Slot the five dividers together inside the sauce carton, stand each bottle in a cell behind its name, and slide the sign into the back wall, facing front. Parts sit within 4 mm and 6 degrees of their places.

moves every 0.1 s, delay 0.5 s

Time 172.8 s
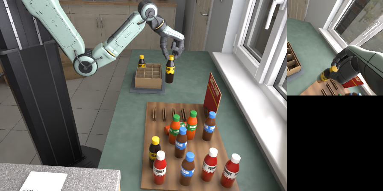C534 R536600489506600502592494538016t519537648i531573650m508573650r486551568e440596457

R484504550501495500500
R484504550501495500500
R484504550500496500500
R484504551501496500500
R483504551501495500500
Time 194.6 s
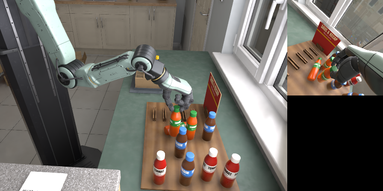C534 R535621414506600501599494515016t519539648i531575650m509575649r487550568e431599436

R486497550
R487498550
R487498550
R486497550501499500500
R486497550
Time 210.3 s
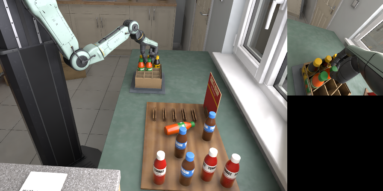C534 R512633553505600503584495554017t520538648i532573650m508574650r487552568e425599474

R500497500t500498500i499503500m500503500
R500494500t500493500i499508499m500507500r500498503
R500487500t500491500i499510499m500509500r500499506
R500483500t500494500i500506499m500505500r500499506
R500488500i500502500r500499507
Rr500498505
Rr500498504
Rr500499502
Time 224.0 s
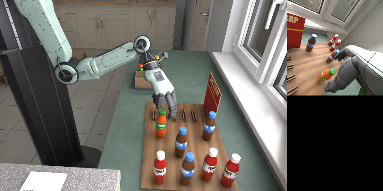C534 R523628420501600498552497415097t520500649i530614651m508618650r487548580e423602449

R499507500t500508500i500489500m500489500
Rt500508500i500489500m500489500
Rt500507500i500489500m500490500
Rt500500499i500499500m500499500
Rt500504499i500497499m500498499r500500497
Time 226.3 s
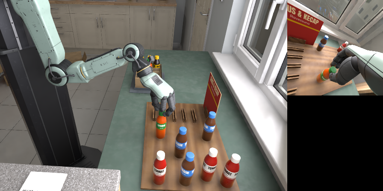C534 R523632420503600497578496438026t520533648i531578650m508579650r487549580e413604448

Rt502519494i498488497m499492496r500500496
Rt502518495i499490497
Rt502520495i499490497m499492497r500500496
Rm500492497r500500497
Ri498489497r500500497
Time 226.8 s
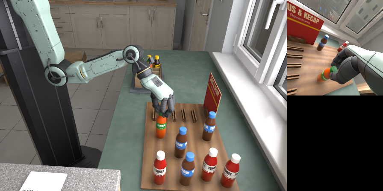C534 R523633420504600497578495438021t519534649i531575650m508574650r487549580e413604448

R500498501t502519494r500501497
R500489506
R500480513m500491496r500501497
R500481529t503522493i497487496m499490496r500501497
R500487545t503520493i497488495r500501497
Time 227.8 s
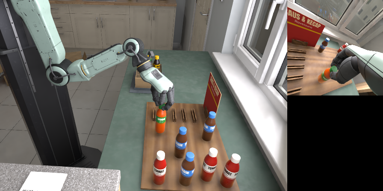C534 R523627427504600497578495438017t519537648i531573650m508573649r487550570e414604449

R500490552
R501490552
R501490552501500501500
R500490552
R500490552
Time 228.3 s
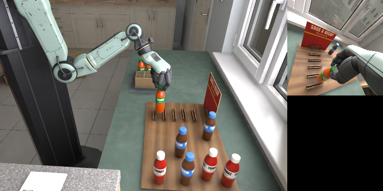C534 R523621458505600497577494437016t519537648i532572650m508573649r487551568e420603456

R500490551
R500490551
R500490551501501500500
R501489551
R500489552
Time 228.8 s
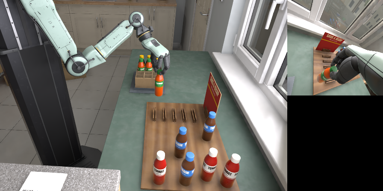C534 R523617485504600497577495436016t519537648i532572650m508573649r487551568e427600465

R500490551
R500490551
R500490551
R500492551500500500500
R500496548
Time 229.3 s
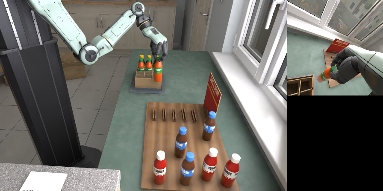C534 R524611513504600497576495435016t519537648i532572650m508573649r487551568e436593481

R500506533501500500500
R499515516
R499512504i496484494
R500503500
hold
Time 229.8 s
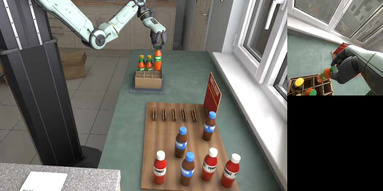C534 R524607542504600496576495435016t519537648i532572650m508573649r487551568e443581500

hold
hold
hold
hold
hold
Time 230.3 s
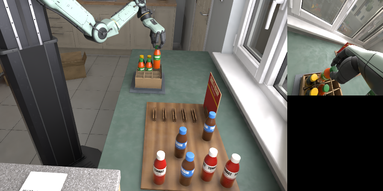C534 R524611552504600497576495435016t519537648i531573650m508572649r487551568e444576505

R500504499
R500508499
R500510499
R500511500
R500514500
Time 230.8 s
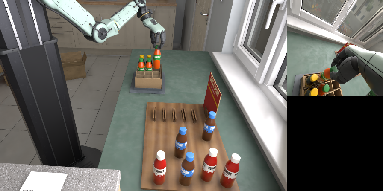C534 R524611552504600497576495435016t519537648i530573650m508572649r487551568e444577505

R500518500
R500522500
R499525500
R499524500
R500520500
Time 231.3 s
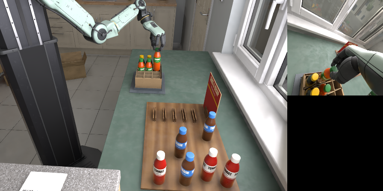C534 R525616552504600497576495435016t519537648i530573650m508572649r487551568e443577504

R500514499
R500509499
R500505500
R499501500
hold
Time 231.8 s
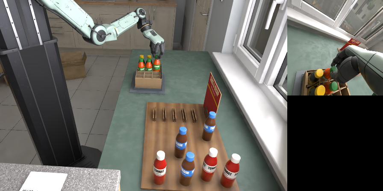C534 R524629552504600497576495435016t519537648i530573650m508572649r487551568e442579503

hold
Rt503521493i498488496m500491496
R500500500t501507498i499496499m500497499
Rt500499500i500501500m500501500
R500499500
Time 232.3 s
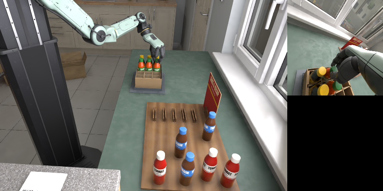C534 R525633552504600497576495435016t519537648i530573650m508572649r487551568e442579503

Ri500501500m500501500
Rt500499500m500501500
R500497500t500498500i500502500m500503500
R500494500t500493500i500508500m500508500r500499503
R500486500t500493500i500509499m500509500r500498507
R500479496t500496500i500506500m500505500r500497508
R499480481i500502500r500499507
R499486464t500501500r500499505
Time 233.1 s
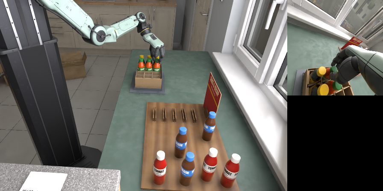C534 R524633552504600497576495435021t519534648i531575650m508575650r487551568e442579503

R499492452i500499500r500500503
R499497447
R498500446r500500501
R498501447
R499501448
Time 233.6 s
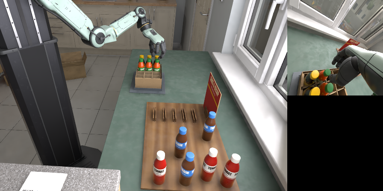C534 R524624547504600498576495435036t519528648i531584650m508583650r487549577e441581501

R499500448
R498500447499501500500
R498500447
R499500448
R499500448
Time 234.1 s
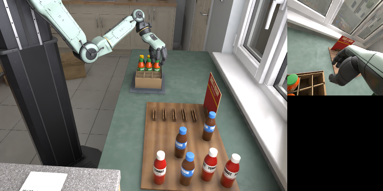C534 R523623518504600498576496435035t519529648i531583650m508583650r487548580e435593483

R498500448
R499499448
R499499448
R498500448
R498500448499501500500
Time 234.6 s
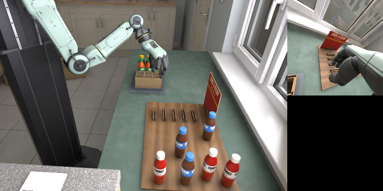C534 R522623488504600498576496435035t519529648i531583650m508583650r487548580e427600467

R499499448
R498500448
R498500448
R498500448
R499499448
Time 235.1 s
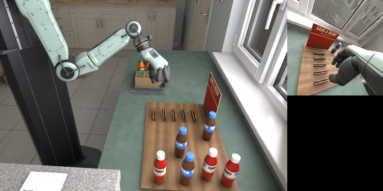C534 R521622459504600498576496435035t519529648i531583650m508583650r487548580e419603456

R499499448
R499499448
R499499448
R498500448
R498500448
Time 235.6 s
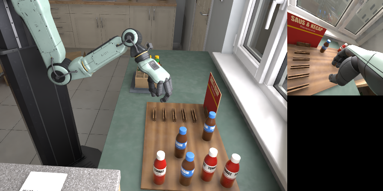C534 R520622430503600498575496435035t519529648i531583650m508583650r487548580e415604450

R499499448
R499499448
R499499448
R498500448499501499500
R498501451
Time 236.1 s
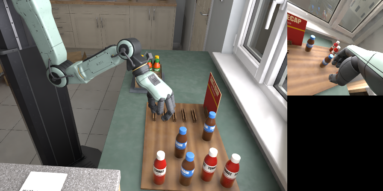C534 R518622401503600498575496435035t519529648i531583650m508583650r487548580e417603445

R499506464
R499512479
R500509491
hold
R500500501
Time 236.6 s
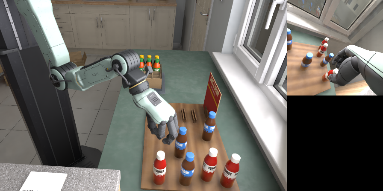C534 R517622371504600498575495434035t519529648i531583650m508583650r487548580e424601435

hold
R500502500t500501500i500498500m501499500
R500508500t500504500i500495500m501495500
R501514500499500500500i500495500
R501517500t500504500i500495500m500495500
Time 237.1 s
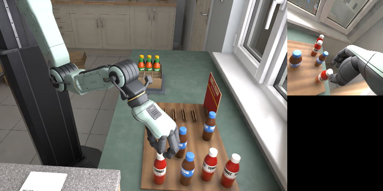C534 R517625363504600497575495434035t519529648i531583650m508583650r487548580e425599430

R500516501t500503500i500495500m500495500
R499510500t500503500i500495500m500495500
R500503500t500503500i500494500m500495500
R500501500t500501500i500499500m499500500
Rt501511497i499495498m499496498r500500498
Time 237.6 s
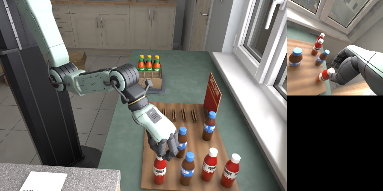C534 R517630363504600496575494434027t519532648i531578650m509579650r487548580e424600431

Rt502523493i498490496m499491495r500500496
R500501500t503529490i497486495m499487494
Rr500500496
Ri498485494m500486494r500500497
Rt503527490r500500497
Rm500487495r500501497
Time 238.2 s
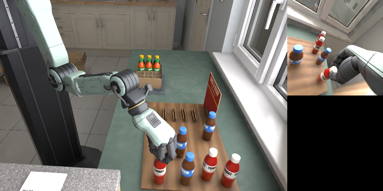C534 R517633363504600496575494434019t520535648i531573650m508574650r487548579e423600432

Ri497485495r500501497
R500498501
R499490506r500501497
R499481513500499500500
R497483529500497500500
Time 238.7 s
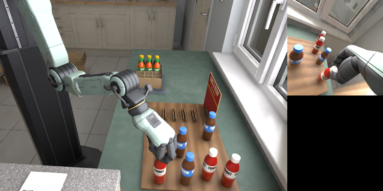C534 R517634363504600496575494434016t519537648i531572650m508573649r487548573e423600432

R495489544500496500500r500502499
R494493551500495500500
R494493552501495500500
R494494551501495500500
R494494551501495501500
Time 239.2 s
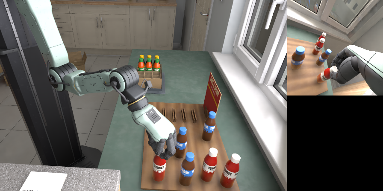C534 R517629366504600496575494434016t519537648i531573650m508573649r487550569e423601433

R495494551501495501500
R495494552501494500500
R494494552501494500500
R494494551501495500500
R495493551501495500500
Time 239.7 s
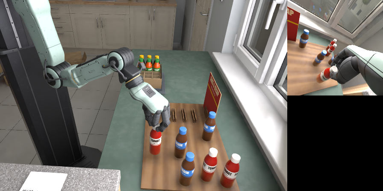C534 R514625393505600496581494441016t519537648i531573650m508573650r487552568e413604444

R495494551501495501500
R495494552501495501500
R494494552501495500500
R494493552501495500500
R495493551501494500500
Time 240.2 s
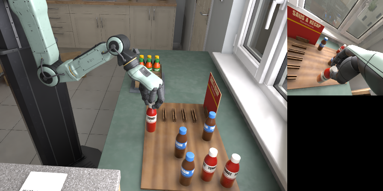C534 R511622421505600496586494449016t519537648i531573650m508573650r487552568e404605449

R495493551501494500500
R495494551501495501500
R495494552502495501500
R495494553502495500500
R495493553501495500500
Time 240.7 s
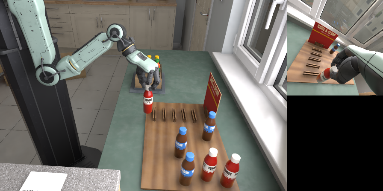C534 R508618450505600496590494457016t519537648i531573650m508573650r487552568e401605451

R495493551501495501500
R495493552501494501500
R495493552501494500500
R494494551501495500500
R494494551501495501500
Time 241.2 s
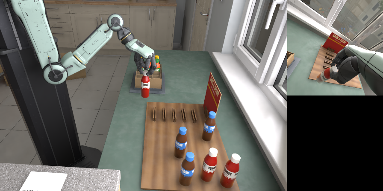C534 R505615478506600498594494466016t519537648i531573650m508573650r487552568e406604453

R495493551501495501500
R495493551501495500500
R494493551501495500500
R494494548501495500500
R496502535501496500500
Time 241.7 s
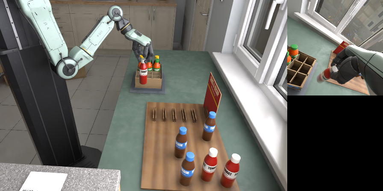C534 R502612510506600498597494477016t519537648i531573650m508573650r487552568e416602466

R497510521
R499508509501499500500
hold
hold
hold
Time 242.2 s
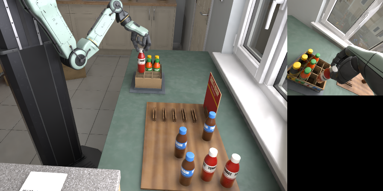C534 R500609535506600499599494485016t519537648i531573650m508573650r487552568e421598478

hold
hold
hold
R499504500499499500500t504527490i497484494
R498509501
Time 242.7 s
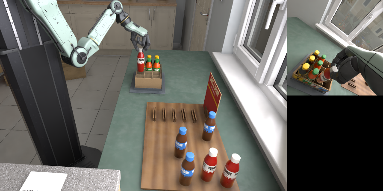C534 R499612541506600499599494487016t519537648i531573650m508573650r487552568e421598480

R498512501499499499500
R499514500
R500521499
R500528499
R499530500
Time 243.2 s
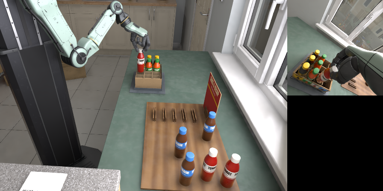C534 R499613541505600499599494487016t519537648i531572650m508573650r487552568e421598480

R499527500
R500520500
R500512500
R500505499
hold
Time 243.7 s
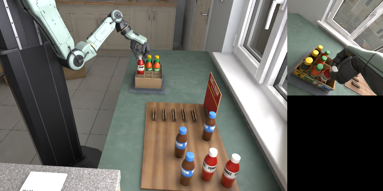C534 R499625541506600498599494488016t519537648i531572650m508573650r487552568e418600476

hold
hold
Rt502514496i498492497m500493497
R500499500t500500501i500499500m500499500
Rt500499500i500501500m500501500
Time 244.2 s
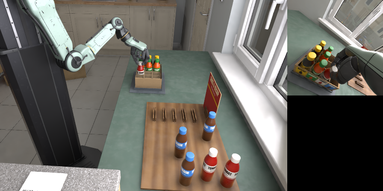C534 R499633541506600498599493488016t519537648i531572650m508573650r487552568e416601474

hold
Rt500500499i500501500m500501500
R499499500i500501500m500501500
R499497500t500496500i500505500m500505500r500500501
R500493500t500492500i500510499m500510499r500498505
R500485500t500494501i499508500m500508500r500497508
R501479497t500498500i499504500m500504500r500497508
R507480481500501500500t500501500r500499506
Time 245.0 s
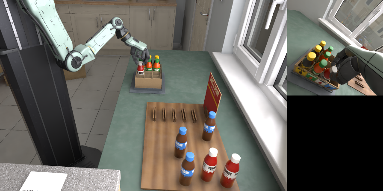C534 R499633541506600498599494488021t519534648i532575650m508575650r487552568e416601474

R514486463r500500504
R518493452500502500500
R519497449r500500501
R519499449500502500500
R519500449
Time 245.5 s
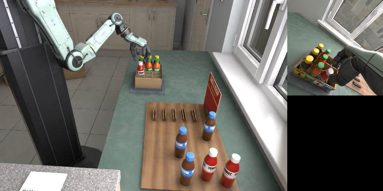C534 R499625540507600498599493488036t519528649i531584650m508584650r487548576e417600475

R519500449499502500500
R519499449
R519499449500502500500
R518500449
R518500449499502499500
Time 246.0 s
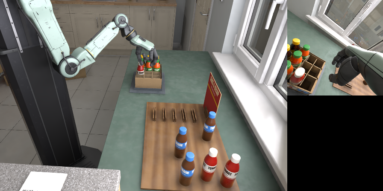C534 R509623513506600499599494485035t519529648i531584650m508584650r487549579e415603464

R519499449499502499500
R519499449
R519499449499502500500
R519499449
R519500449500502499500
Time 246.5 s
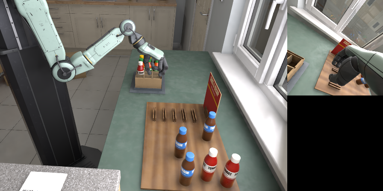C534 R519622484505600499598495482035t519529648i531584650m508584650r487549579e414604457

R519499449500502499500
R518499449499502500500
R519499449499502500500
R519500450499502500500
R519499449499502499500
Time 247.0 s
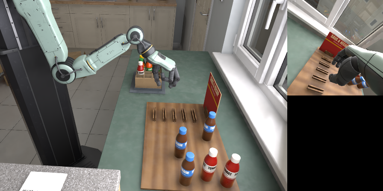C534 R529622455505600499598495480035t519529648i531584650m508584650r487549579e418603452

R519498449499502499500
R518499449
R519499449500502500500
R519499450
R519499450499502499500
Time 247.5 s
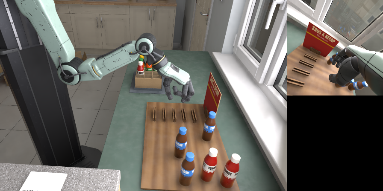C534 R540622426505600499597495476035t519529648i531584650m508584650r487549579e428601445

R519499450499502499500
R519499449499502499500
R519499449
R518500452500502500500
R513506465
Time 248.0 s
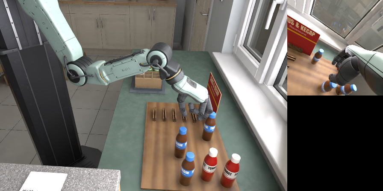C534 R550621398504600499596496474035t519529648i531584650m508584650r487549579e441595434

R508511479499501499500
R504509491
hold
hold
hold
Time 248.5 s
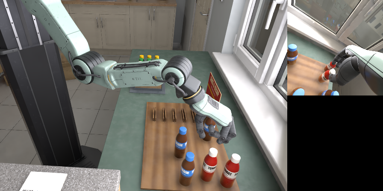C534 R560622370504600499595496470035t519529648i531584650m508584650r487549579e454583419

hold
hold
R500508501t500503500i500496500m500497500
R501516502t500504500i500495500m500495500
R501520502i500495500
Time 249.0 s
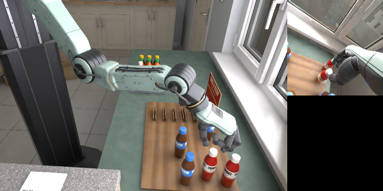C534 R561625366505600498595495470035t519529648i531584650m508584650r487549579e456581416

R500518501t500503500i500495500m500495500
R499512500t500503500i500495500m500495500
Rt500503500i500495500m500495500
R500500500t500503500i500495500m500495500
Rt500499500i500497500m500501500
Rt501510497i499495498m500496498r500500499
